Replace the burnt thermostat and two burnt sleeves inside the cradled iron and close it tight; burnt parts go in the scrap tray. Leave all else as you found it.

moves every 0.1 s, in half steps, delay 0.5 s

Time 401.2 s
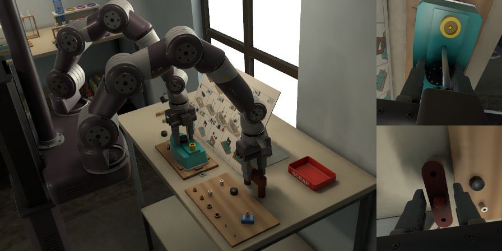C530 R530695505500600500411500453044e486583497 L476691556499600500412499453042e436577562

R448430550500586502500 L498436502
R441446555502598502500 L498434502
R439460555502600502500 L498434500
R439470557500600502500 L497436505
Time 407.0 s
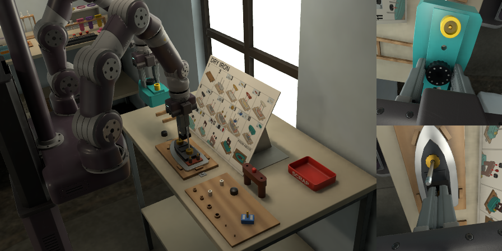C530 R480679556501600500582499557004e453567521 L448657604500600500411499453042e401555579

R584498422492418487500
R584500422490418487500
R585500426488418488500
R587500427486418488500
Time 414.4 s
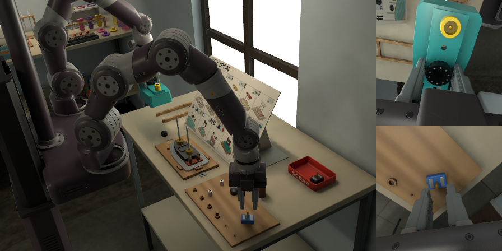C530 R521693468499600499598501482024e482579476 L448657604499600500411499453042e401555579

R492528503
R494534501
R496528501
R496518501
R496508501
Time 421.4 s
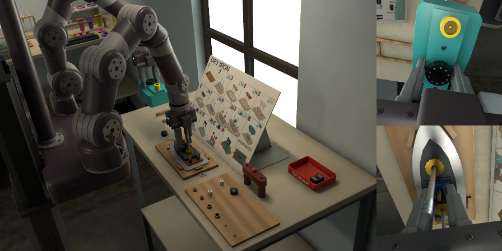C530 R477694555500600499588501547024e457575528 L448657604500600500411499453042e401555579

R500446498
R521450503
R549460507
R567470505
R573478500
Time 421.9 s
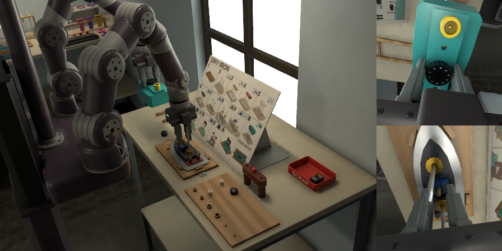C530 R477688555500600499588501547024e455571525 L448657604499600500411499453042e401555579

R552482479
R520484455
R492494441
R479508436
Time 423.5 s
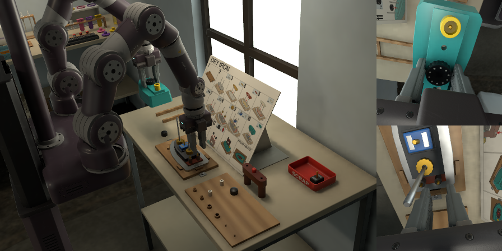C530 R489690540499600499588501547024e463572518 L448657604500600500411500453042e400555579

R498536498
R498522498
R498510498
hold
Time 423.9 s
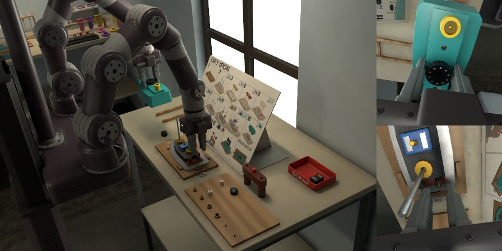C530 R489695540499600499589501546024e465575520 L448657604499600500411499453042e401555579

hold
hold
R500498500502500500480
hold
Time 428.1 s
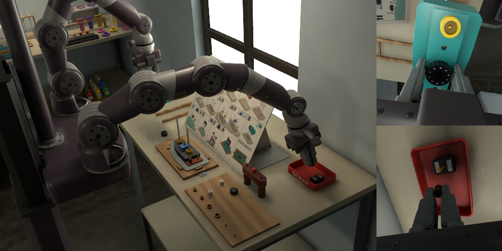C530 R576697515528596504415527454012e500607501 L448657604499600500411499453042e400555579

R500532498
R500542498
R497542496
R498530498
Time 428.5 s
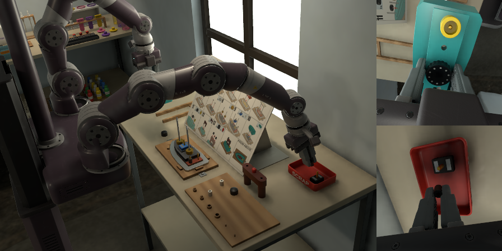C530 R576696515528596504415527454012e500607501 L448657604499600500411499453042e400555579

R498516500
hold
hold
hold
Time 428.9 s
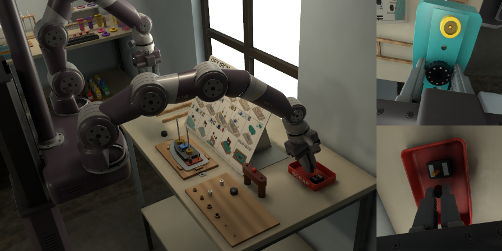C530 R576705515528596504415527454012e502613501 L448657604499600500411499453042e400555579

R500498500500500500500
hold
hold
hold
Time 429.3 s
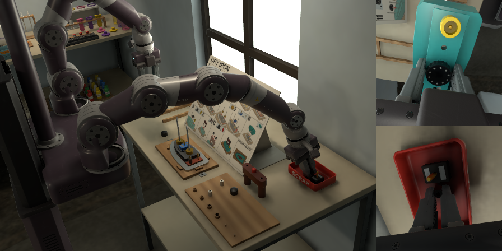C530 R576707515529596504415527454012e502614501 L448657604500600500411500453042e400555579

hold
hold
hold
hold
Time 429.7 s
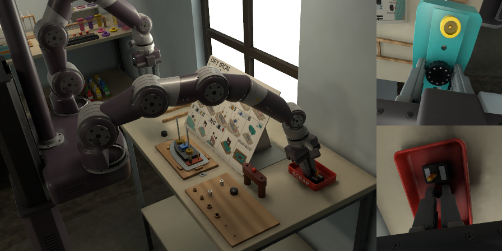C530 R576707515528596504415527454012e502614501 L448657604499600500411499453042e400555579

R498498500500500500510
R498498500500500500508
hold
R498488498
R496474499
R492450499502504502500
R486426498504512501500
R467420496509536505500
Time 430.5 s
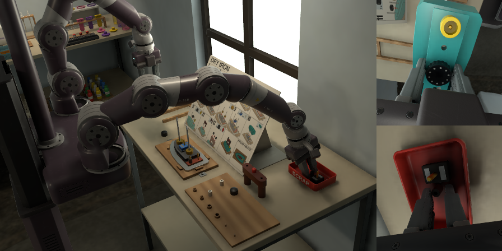C530 R576707515528596504415527454020e502614501 L448657604499600500411499453042e400555579

R443432494517566510500
R425450494522588513500
R418466493524600515500
R416478491523604517500
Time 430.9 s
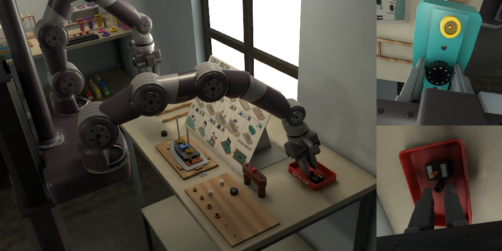C530 R576699515528596505414527457020e500606501 L448657604499600500411499453042e400555579

R416486491520604515500
R416492491518604516500
R414494492518604516500
R414498494516606514500
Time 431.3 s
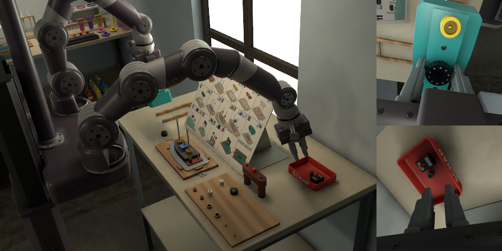C530 R564687514524597504403524508020e492590500 L448657604499600500411499453042e400555579

R414502494512606514500
R416506493510606513500
R416508491510606513500
R416514491508606513500
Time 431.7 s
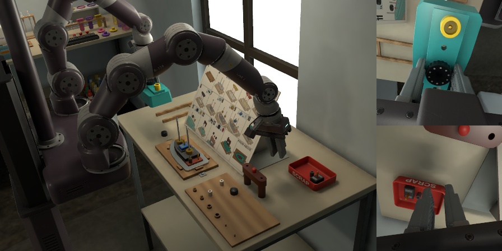C530 R546684512517599502436509576020e484580499 L448657604499600500411499453042e400555579

R414518492506606513500
R420526493504598512500
R430536493501588510500
R449538495501566506500
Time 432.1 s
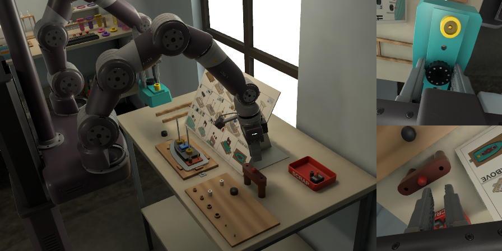C530 R529685511510600501509499600020e477575499 L448657604499600500411499453042e400555579

R471532498501536504500
R488522498500514502500
hold
hold
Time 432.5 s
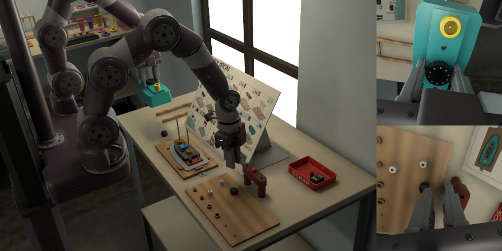C530 R512690509502600500575499567020e474574499 L448657604499600500411499453042e401555579

hold
hold
R498508500
R498520500
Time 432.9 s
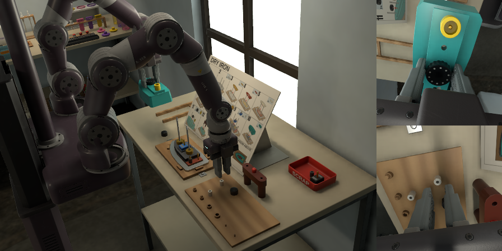C530 R506696509499600500589501546020e476576500 L448657604499600500411499453042e401555579

R498534500
R498542500
R498536500
R496522501
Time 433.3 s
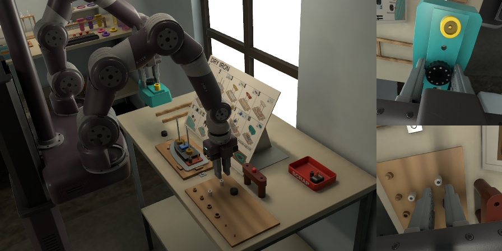C530 R506696509499600500589501546020e476577500 L448657604500600500411499453042e400555579

R496508501
hold
hold
hold
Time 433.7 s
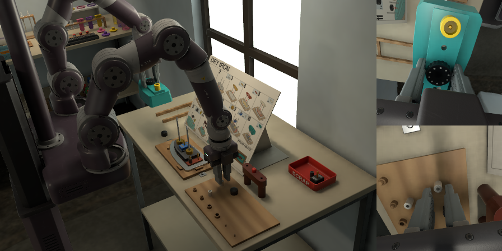C530 R506704509499600500589501546020e481583502 L448657604500600500411499453042e400555579

R500498498500500500480
hold
hold
hold
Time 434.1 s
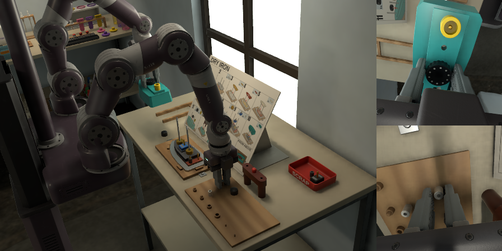C530 R506706509499600500589501546020e481584502 L448657604499600500411499453042e400555579

R498492500
R498478500
R493464507
R485454522
R476454542
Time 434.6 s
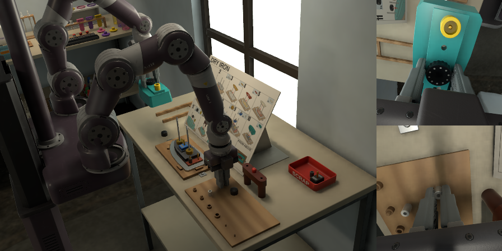C530 R506706509499600500589501546011e481584502 L448657604499600500411499453042e400555579

R462460562
R454468577
R449474586
R449482586
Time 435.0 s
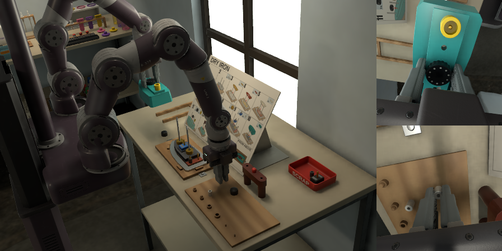C530 R505699511500600500589501546011e477578502 L448657604499600500412499453042e400555579

R452490579
R464502562
R477512538
R488512516
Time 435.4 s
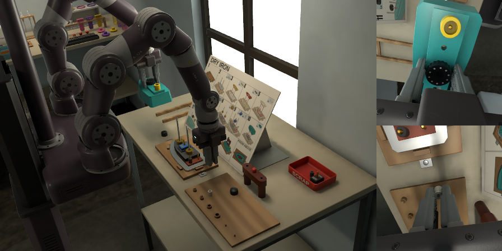C530 R496692527500600499589501546011e468573511 L448657604499600500411499453042e401555579

hold
hold
hold
hold
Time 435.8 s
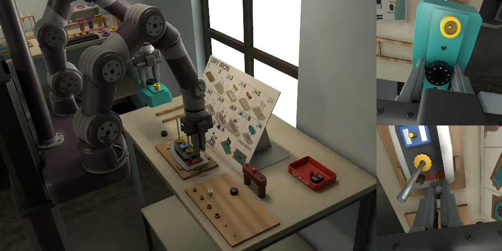C530 R489692540500600499589501546011e463574518 L448657604500600500411499453042e401555579

hold
R500500498
hold
hold
hold
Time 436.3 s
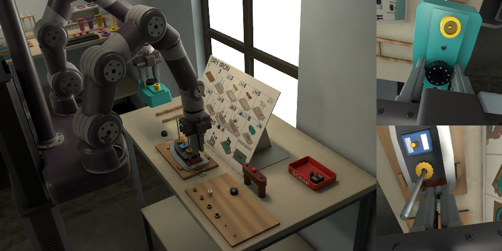C530 R488693540499600499589501546011e463574519 L448657604499600500411499453042e400555579

R500502500
R500508500
R498510498
R498510498
R498506498
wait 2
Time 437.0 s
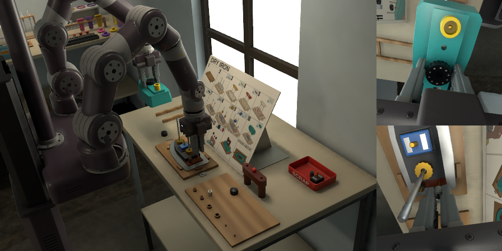C530 R488694540499600499589501546011e464575519 L448657604500600500411499453042e400555579

R500508498
R500518498
R498522500
R498520500
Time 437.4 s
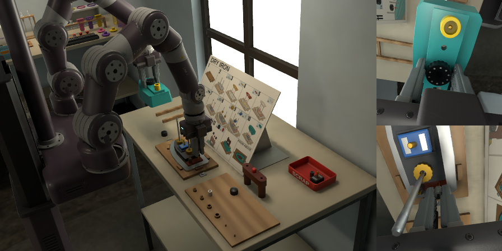C530 R488696540499600499589501546011e465576520 L448657604499600500411499453042e400555579

R498514498
R500508498
R500504498
hold
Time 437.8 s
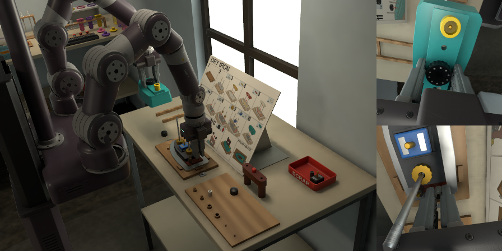C530 R488699540499600499589501546011e466578521 L448657604500600500411499453042e401555579

hold
R498500498500500500510
R498500498500500500509
hold
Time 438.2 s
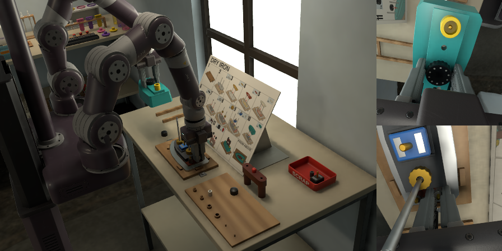C530 R488702540499600499589501546011e467580522 L448657604500600500411499453042e400555579

hold
R500496498
R500486500
R498474500
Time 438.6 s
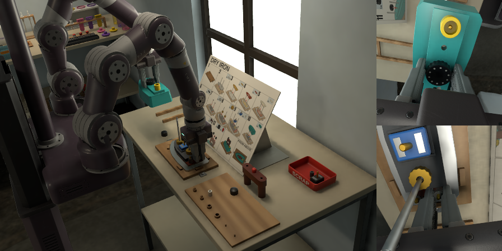C530 R488702540499600499589501546020e467580522 L448657604499600500411499453042e401555579

R496464499
R493460495
R480460487
R467466480
R469478482
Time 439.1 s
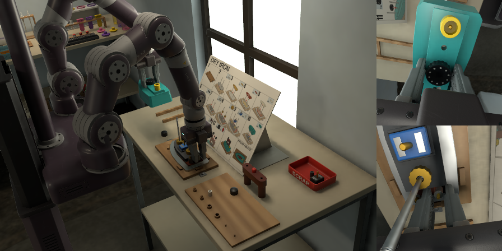C530 R488700540499600499589501546020e466578521 L448657604499600500411499453042e400555579

R478492489
R489498495
R495500497
hold
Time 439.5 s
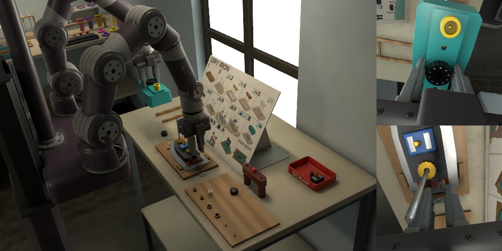C530 R486692539500600500589501546020e461572517 L448657604499600500411499453042e401555579

hold
R498508498
R498520498
R498536498
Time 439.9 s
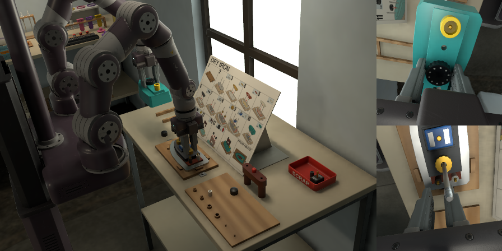C530 R482690537499600499589501546020e459570516 L448657604499600500411499453042e401555579

R498544498
R498536498
R498524498
hold
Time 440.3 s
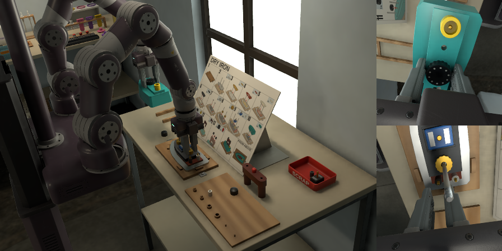C530 R482692537499600499589501546020e460572517 L448657604500600500411500453042e401555579

hold
hold
hold
R500500498500498500480
